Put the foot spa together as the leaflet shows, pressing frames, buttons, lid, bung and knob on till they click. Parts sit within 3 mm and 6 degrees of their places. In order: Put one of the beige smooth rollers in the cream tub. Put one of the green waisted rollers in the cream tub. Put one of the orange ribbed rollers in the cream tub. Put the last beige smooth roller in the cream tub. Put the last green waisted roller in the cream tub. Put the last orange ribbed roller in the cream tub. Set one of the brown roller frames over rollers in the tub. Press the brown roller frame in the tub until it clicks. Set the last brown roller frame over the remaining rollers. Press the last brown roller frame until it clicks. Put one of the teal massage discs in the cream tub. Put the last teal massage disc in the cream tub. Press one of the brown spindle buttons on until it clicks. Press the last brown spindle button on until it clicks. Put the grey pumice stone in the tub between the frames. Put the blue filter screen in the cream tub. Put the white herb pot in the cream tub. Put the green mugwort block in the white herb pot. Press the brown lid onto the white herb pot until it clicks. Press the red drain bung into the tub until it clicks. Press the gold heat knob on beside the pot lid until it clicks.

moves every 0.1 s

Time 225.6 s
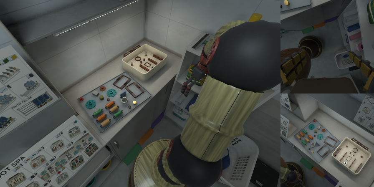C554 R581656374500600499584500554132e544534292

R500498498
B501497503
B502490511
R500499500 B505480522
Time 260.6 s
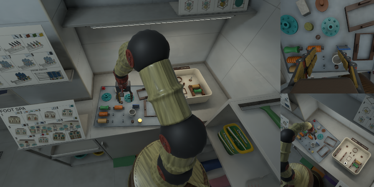C554 R476700384501600500600499504072e506553321

R459520491500501501500
R474524494
R488521498
R498512500
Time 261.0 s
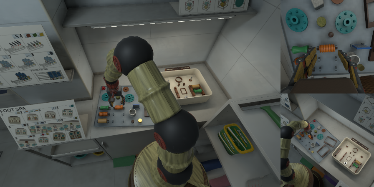C554 R461708380501600499600499503072e499559324

hold
hold
hold
hold
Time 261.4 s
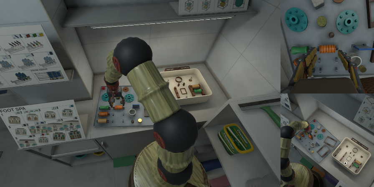C554 R460710380500600500600500503072e498559325

hold
R502499501
R503499501
hold
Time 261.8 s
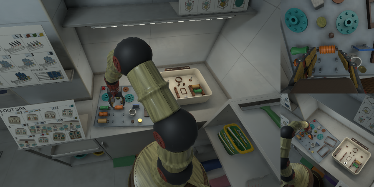C554 R461710381500600500600500503072e498559325

hold
hold
R502506499
R502514499
R502518499
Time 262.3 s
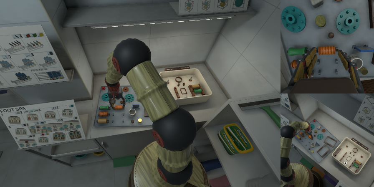C554 R461713381500600499600500503072e497561327

R501514500
R501507499
hold
hold
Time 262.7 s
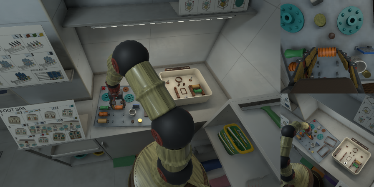C554 R461717380500600500600500503072e496563328

R501498499500500500479
hold
hold
hold
